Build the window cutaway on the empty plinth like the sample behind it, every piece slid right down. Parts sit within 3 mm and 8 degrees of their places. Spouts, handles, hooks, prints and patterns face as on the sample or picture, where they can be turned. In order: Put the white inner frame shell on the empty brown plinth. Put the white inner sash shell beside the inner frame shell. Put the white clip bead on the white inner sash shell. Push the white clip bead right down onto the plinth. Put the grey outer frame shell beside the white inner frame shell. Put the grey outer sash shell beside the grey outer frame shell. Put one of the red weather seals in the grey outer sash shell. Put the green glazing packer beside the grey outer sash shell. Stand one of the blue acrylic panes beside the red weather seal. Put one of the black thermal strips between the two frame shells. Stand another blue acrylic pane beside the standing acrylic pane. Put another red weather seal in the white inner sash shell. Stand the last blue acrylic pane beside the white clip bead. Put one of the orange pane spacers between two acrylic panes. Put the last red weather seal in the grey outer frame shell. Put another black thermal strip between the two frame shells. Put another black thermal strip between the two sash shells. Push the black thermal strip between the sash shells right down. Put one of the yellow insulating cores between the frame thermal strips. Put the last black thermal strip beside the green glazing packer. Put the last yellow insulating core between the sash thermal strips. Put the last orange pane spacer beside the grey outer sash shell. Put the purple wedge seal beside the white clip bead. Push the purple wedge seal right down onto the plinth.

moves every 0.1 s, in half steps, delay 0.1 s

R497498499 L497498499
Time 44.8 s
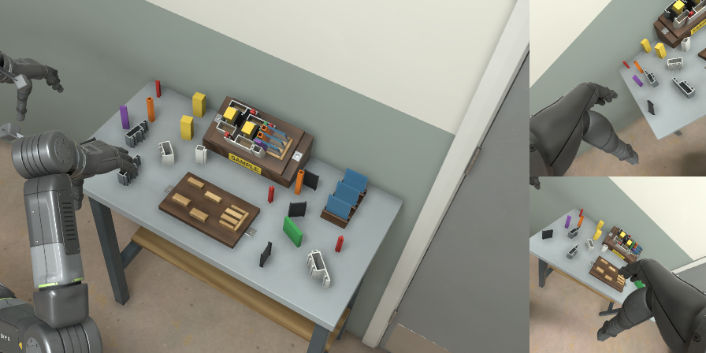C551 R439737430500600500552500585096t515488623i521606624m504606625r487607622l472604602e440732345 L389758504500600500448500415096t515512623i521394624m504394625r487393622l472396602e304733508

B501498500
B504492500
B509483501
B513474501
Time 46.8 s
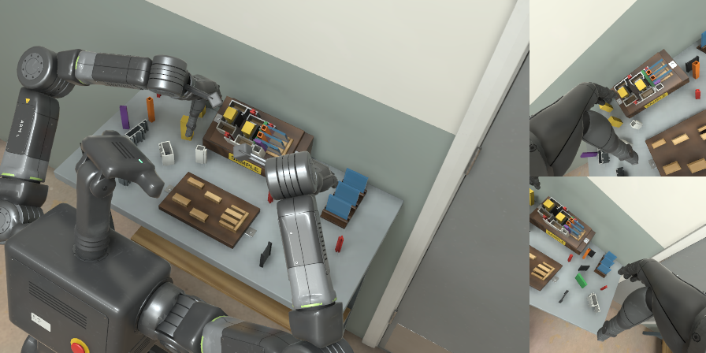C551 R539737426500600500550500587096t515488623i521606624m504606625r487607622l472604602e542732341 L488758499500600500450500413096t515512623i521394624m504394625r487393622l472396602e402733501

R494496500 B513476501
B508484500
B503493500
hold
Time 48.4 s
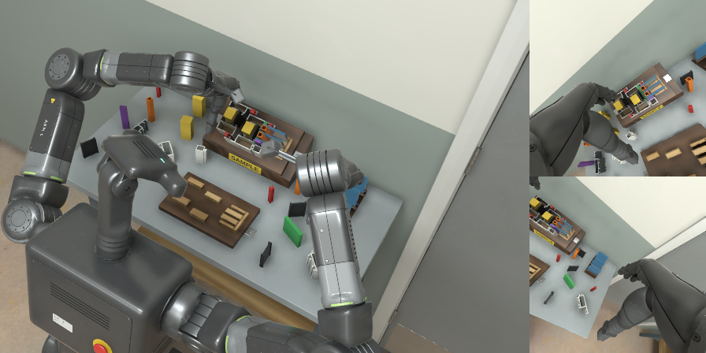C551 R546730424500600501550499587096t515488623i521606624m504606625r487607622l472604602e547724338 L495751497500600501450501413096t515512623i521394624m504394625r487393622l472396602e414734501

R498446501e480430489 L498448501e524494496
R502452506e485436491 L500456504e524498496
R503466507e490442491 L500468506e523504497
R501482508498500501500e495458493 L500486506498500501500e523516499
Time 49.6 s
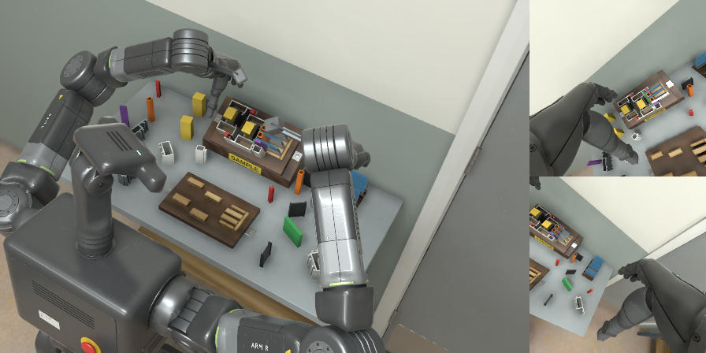C551 R547720426499600500550500587096t515488623i521606624m504604625r487606622l472604602e544709336 L496742498500600500450500413096t515512623i521394624m504394625r487393622l472396602e421736501

Ri495500500m501445471r501442481l505457504
Ri495500500m502451457r502440455l507437480
Rm502473462r502462451l505450456
Rm501492480r501489467l503478458
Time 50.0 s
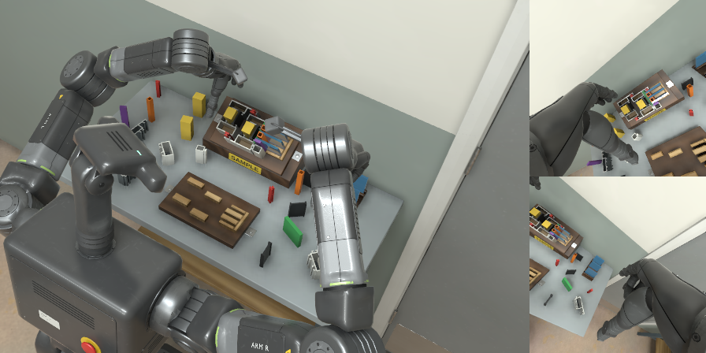C551 R547720426499600500550500587073t515488623i516605624m506545585r489541582l478540585e544709336 L496742499500600500451500413096t515512623i521394624m504394625r487393622l472396602e421736501

Rm501497492
Rm500500494r501500497
Rr501500498l501500498
R496498500r501500498l501500498
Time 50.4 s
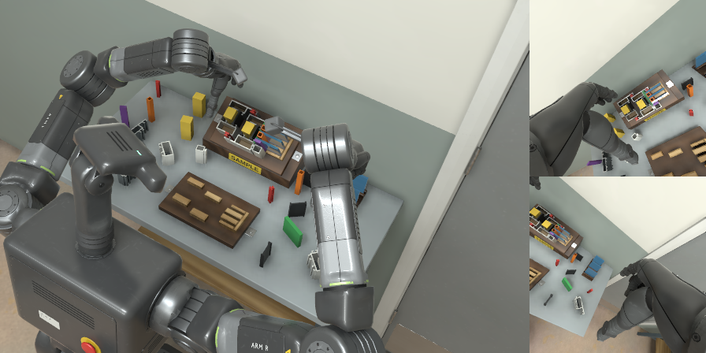C551 R547720426499600500550500587072t515488623i515605624m506544575r490539570l479538563e544709336 L496742499500600500451500413096t515512623i521394624m504394625r487393622l472396602e421736501

R494498500503500501500r500500498
R490498502505500507500r500500498l500500498
R486500502507500512500e501508491
R482500503510498520500e502510488
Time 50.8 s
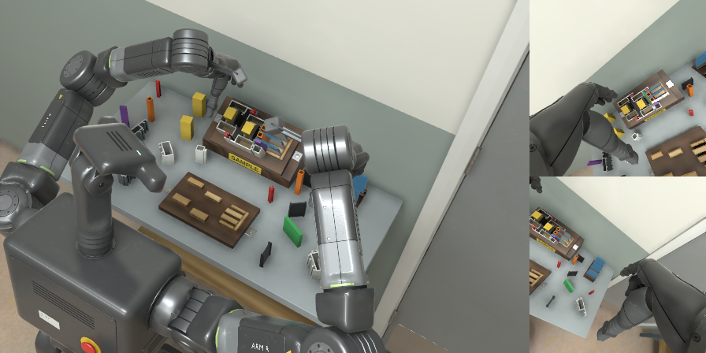C551 R546720426495600502550500587072t515488623i515605624m506544574r490539567l479538561e544710335 L496742499500600500451500413096t515512623i521394624m504394625r487393622l472396602e421736501

R478500505512498525500r500501499l500501499e503512486
R473496507517498532500e507518484
R469494508520500537500e506522482
R465490510522500543500e507526480
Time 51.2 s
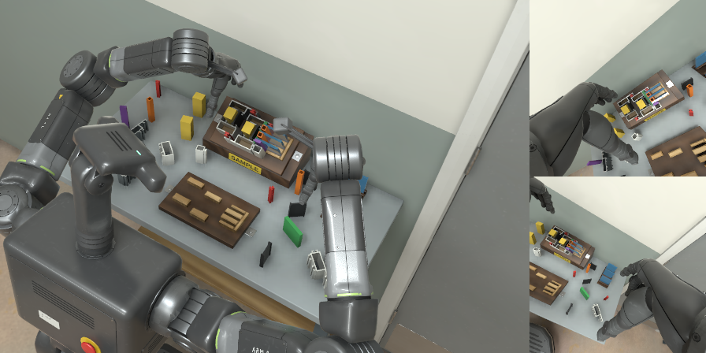C551 R540720428475596513549501587072t515488623i515605624m506544574r490540566l479539560e545713332 L496742498500600500450500413096t515512623i521394624m504394625r487393622l472396602e421736501

R463482511524500548500e507528480
R461472511527500556500e508532477
R463464509528502564500e510536477
R464452508531502570500e512540478
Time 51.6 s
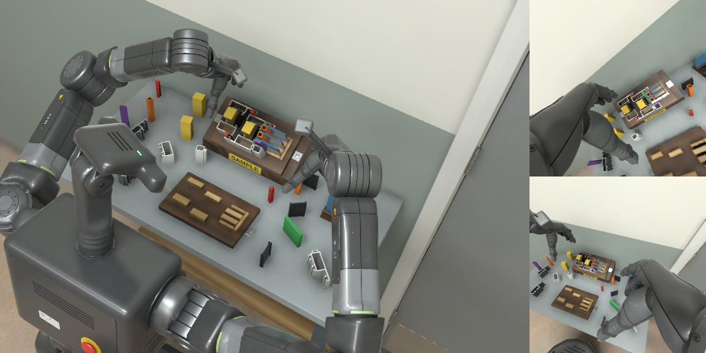C551 R532715431443577528548504588072t515488623i515605624m506544574r490540566l479539560e546718328 L496742499500600500451500413096t515512623i521394624m504394625r487393622l472396602e421736501

R470442506531502576500e514544477
R479430502530502585500e516546481
R493420499529504592500e517550482
R511416495529502596500e518552486
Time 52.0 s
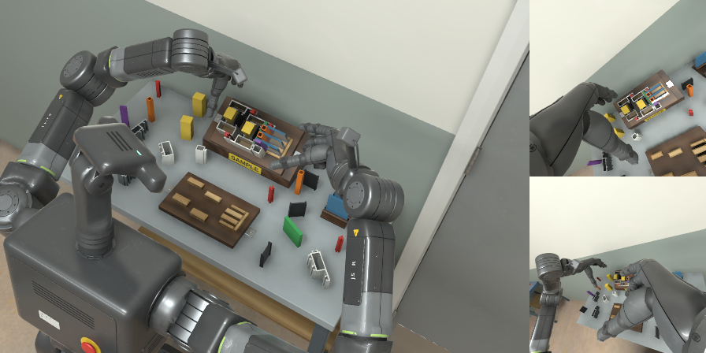C551 R527701432413528541546512588072t515488623i515605624m506544574r490540566l479539560e549727324 L496742498500600500450500413096t515512623i521394624m504394625r487393622l472396602e421736501

R531412492527502603500e519556488
R552414490523500609500e518554491
R573422489517498616500e521556498
R593440494514496619500e523556504
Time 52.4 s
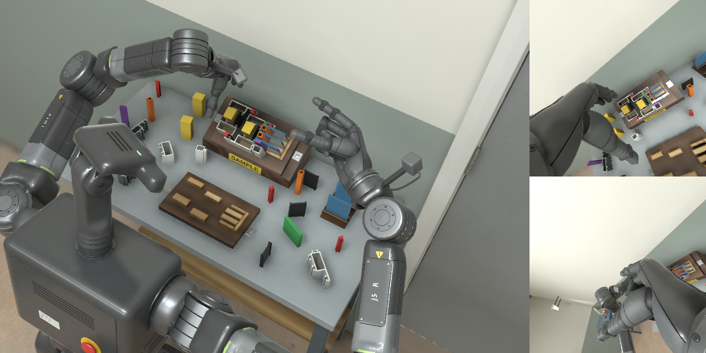C551 R537682430419457541531527591072t515488623i515605624m506544574r490540566l479539560e553737323 L496742498500600500450500413096t515512623i521394624m504394625r487393622l472396602e421736501

R611460502510494624500e525558509
R624486512502490627500e526556515
R628518528497484629500e525552520
R624550544490482629500e526548526
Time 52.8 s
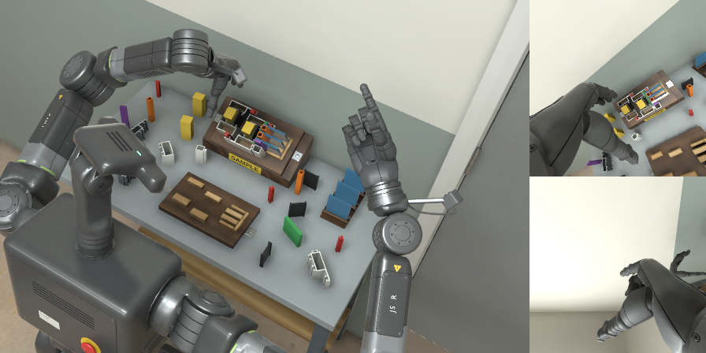C551 R564676432478409536496537593072t515488623i515605624m506544574r490540566l479539560e558748325 L496742498500600500451500413096t515512623i521394624m504394625r487393622l472396602e421736501

R607582560483478628500e527548528
R584610574474474627500
R551632587467470626500
R518654596459468623500
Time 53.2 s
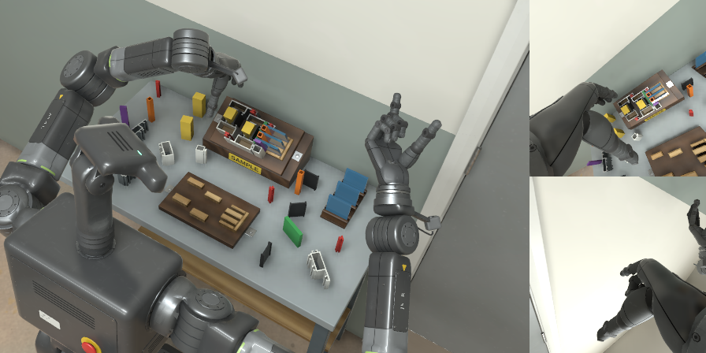C551 R585697447546428552451528582072t515488623i515605624m506544574r490540566l479539560e563755332 L496742498500600500450500413096t515512623i521394624m504394625r487393622l472396602e421736501

R482670598451468617500e526530548 Le503500501
R467678587440472602500e526526552
R470670569433482579500e524514553
R477660550430486555500e521502552
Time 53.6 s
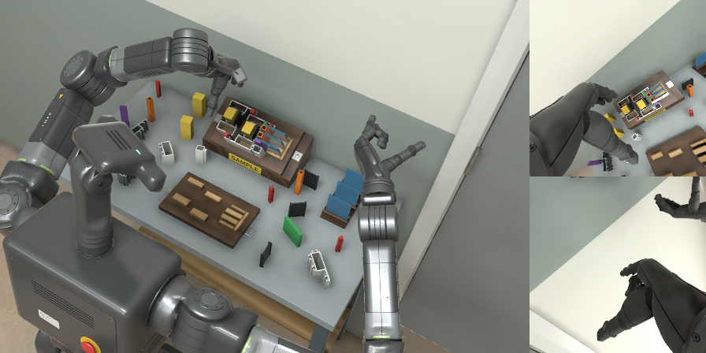C551 R582735465564495577424510564072t515488623i515605624m506544574r490540566l479539560e568761342 L495742498500600500450500413096t515512623i521394624m504394625r487393622l472396602e421736501

R472640533429484538500e519490553
R461630516429480531500e517484551
R450616499429476527500e514480550
R446596483432474524500e512474549
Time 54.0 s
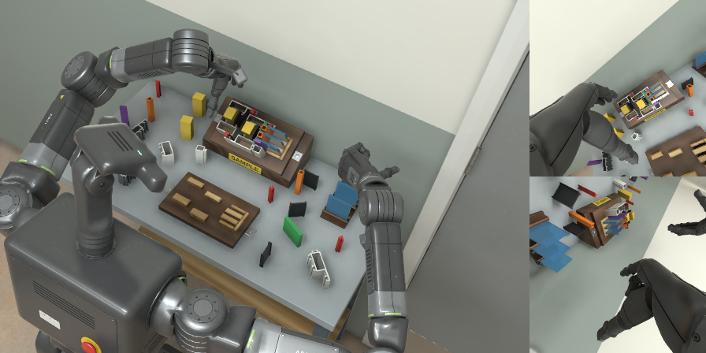C551 R575763469550545574413518547072t515488623i515605624m506544574r490540566l479539560e571758351 L496742499500600500451499413096t515512623i521394624m504394625r487393622l472396602e421736501

R443578472435470520500e509468544
R447562459439470519500e507466543
R452544452441470515500e504462537
R456528447445472514500e502462536
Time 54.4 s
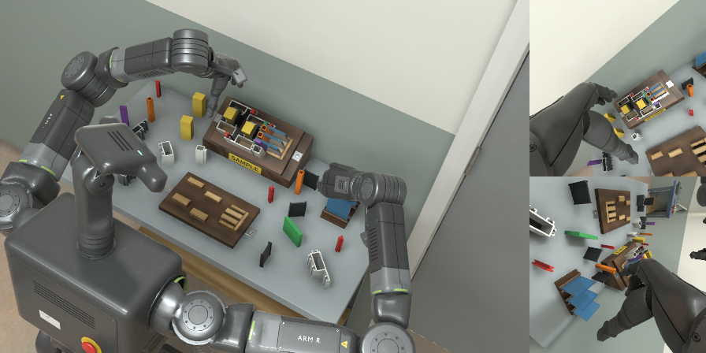C551 R564778462528578556404521520072t515488623i515605624m506544574r490540566l479539560e572752359 L496742499500600500451500413096t515512623i521394624m504394625r487393622l472396602e421736501

R463514442449474512500e498460531 Le500498500
R469502439453474511500e496460528
R478494440457476511500e495460524
R482484445461478511500e493458520
